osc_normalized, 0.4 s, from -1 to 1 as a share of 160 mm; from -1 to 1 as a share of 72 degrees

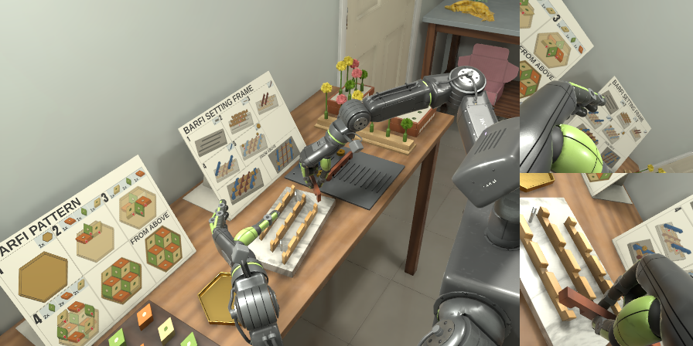R 486 -218 112, 0 -1 -100, 84 54 0, 0, tips 15 36 124, 16 56 126, 7 45 63, -10 42 56, -22 42 50. L 483 131 292, 8 -99 11, -99 -7 9, 96, tips 15 12 123, 21 -106 124, 4 -106 125, -13 -107 122, -28 -104 102. Base. Camera 68 756 932, 42 -69 -59, -88 -48 -7

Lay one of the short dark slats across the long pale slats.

[0.039, 0.354, 0.003, -0.007, -0.006, 0.171, 1.00, 0.000, 0.000, 0.000, 0.000, 0.000, 0.000, 0.000, 0.000, 0.000, 0.000, 0.000, 0.000, 0.000, 0.000, 0.000, -0.001, -0.003, 0.001, 0.000, 0.000, 0.000, -1.00, 0.000, 0.000, 0.000, 0.000, 0.000, 0.000, 0.000, 0.000, 0.000, 0.000, 0.000, 0.000, 0.000, 0.000, 0.000, 0.000, 0.000, 0.000]
